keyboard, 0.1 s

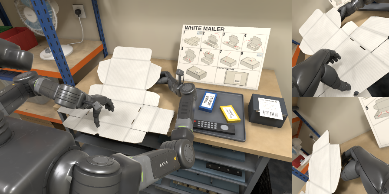R -8 542 831, -95 19 26, 25 -8 96, 14, tips 15 32 125, 21 61 126, 4 61 125, -12 61 122, -27 63 109. L -218 566 597, 3 100 5, -47 5 -88, 83, tips 15 2 125, 21 -96 125, 4 -96 125, -12 -97 122, -28 -97 106. Base. Camera 1470, -4 62 78, 100 7 0

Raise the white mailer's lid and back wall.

L> x13 thumb 28 -27 -8 index 1 -12 -6 middle 0 -12 -1 ring -1 -10 -2 little -2 -2 0
